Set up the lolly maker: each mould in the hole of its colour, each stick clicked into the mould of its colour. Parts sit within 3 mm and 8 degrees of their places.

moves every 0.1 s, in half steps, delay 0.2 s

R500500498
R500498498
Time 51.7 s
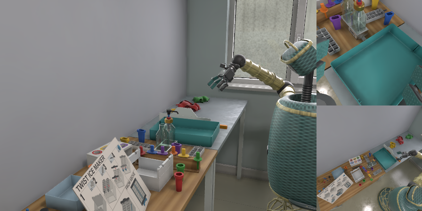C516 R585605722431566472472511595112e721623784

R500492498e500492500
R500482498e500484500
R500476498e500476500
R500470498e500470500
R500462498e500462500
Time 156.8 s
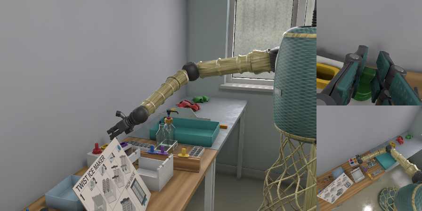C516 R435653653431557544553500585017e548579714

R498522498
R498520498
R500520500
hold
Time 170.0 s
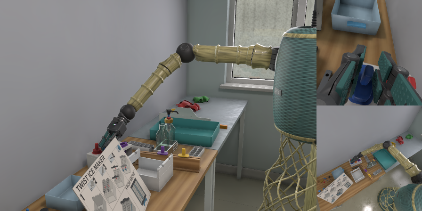C516 R431655615455555429416501554022e540548701

R537438504502510500530
R556460497500518500500
R574488493500526498500
R584500494500528498500
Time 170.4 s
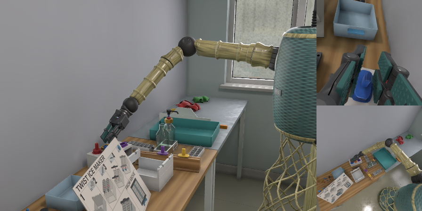C516 R436642617451555432419500558036e546539712

R586498496500528500500
R586498498500530500500e555588576
R592498497500534500500e544562551
R599496488500536500500e536564536
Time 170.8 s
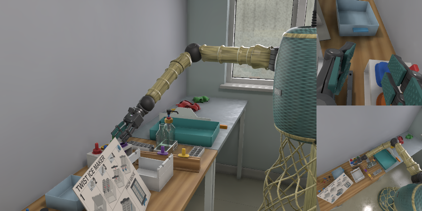C516 R454642616438556445433500574052e558559733

R606500492500538500500e529560525
R608502493498540500500
R606502492498540500500
R607504489500538500500
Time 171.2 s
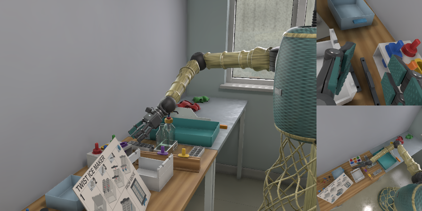C516 R476641615426556464456500590052e565570740

R607506489502538500500
R607508489502538500500
R607514489500540500500
R607520489500540498500e471564441
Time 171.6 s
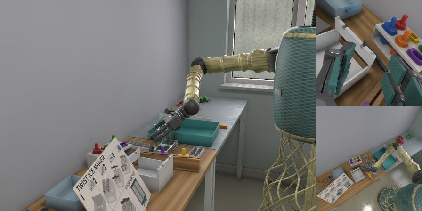C516 R499641614418556486484500599052e563578735

R607528489502538498500
R606536490502538500500
R591538489502534500500
R575536491502528498500
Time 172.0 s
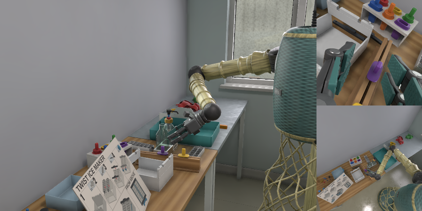C516 R522645613418557510512501599052e558592723

R554530494502520498500
R536522494500514500500
R517512494
R506506497
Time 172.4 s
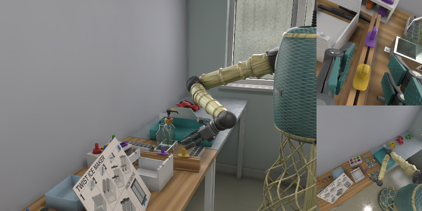C516 R537652612422557525530500595052e556603713

hold
hold
hold
hold
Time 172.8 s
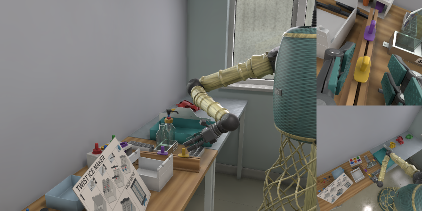C516 R538653612422557526532500595052e556603713

hold
R500502500
hold
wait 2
R486510502500498500474
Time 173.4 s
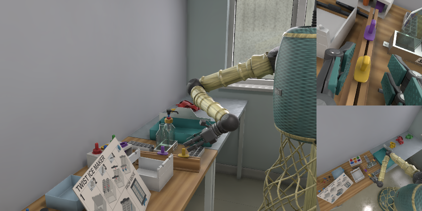C516 R538653612422557526532500595052e556603713

R474520503500496500500
R468526506500496500500
R471528507
R477522507500498500500
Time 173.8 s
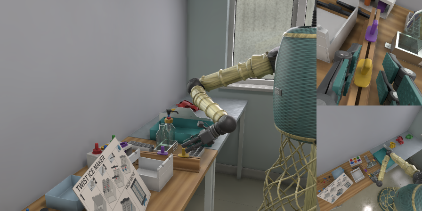C516 R533657613421557525530500595026e557603715

R482516504
hold
R498502500
R500500500500500500474
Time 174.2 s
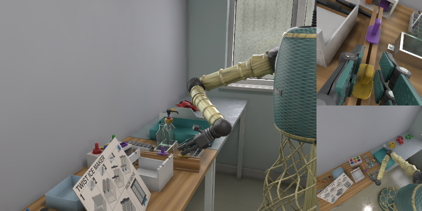C516 R529661614421557524529500596026e557602716

hold
hold
hold
hold
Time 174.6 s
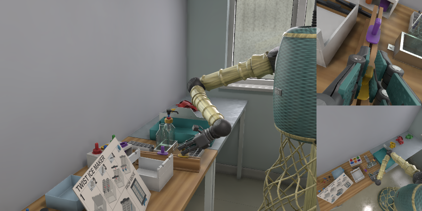C516 R529661614421557524529500596011e557602716

hold
R500478498
R500452498
R500422498
R498406500e489462509
R480404504500494500500e495450525
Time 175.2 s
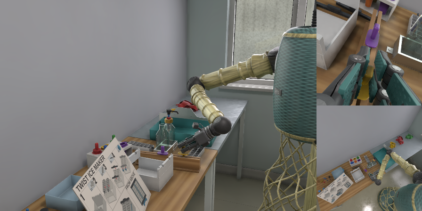C516 R529654614421557524529500596011e556598717

R459416511500484502500e507438541
R427440517500474504500
R404460521499466506500
R394470523499460506500
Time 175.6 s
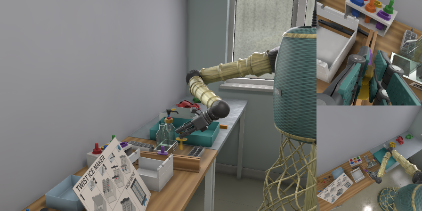C516 R523635615419556518521500598011e557585725

R394472525498458504500
R394474525496460504500
R394474527497460506500e551462560
R394474527499460506500e544466549
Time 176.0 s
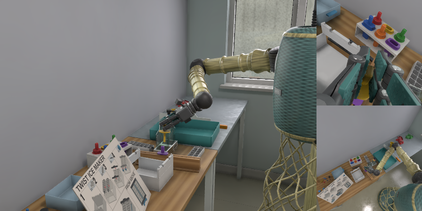C516 R500628620416553494494501600011e567572741

R394474527498460504500e535466538
R396474524498460504500
R396480524498460504500
R394490525500460502500
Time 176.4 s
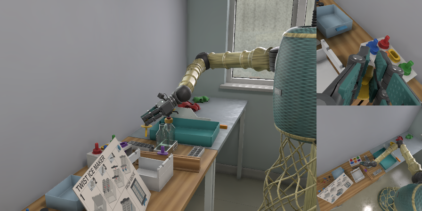C516 R477622625419550470466501594011e573565749

R398504524500462500500
R418512520500470500500
R439516515502478500500e468440468
R453518510504482500500
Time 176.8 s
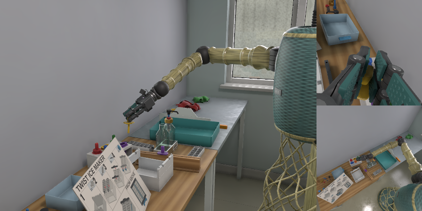C516 R455621630430549448441501581011e569553746

R453520510504482498500
R449526512504482498500
R443528515506482497500e437406393
R443532515505482495500e442448398
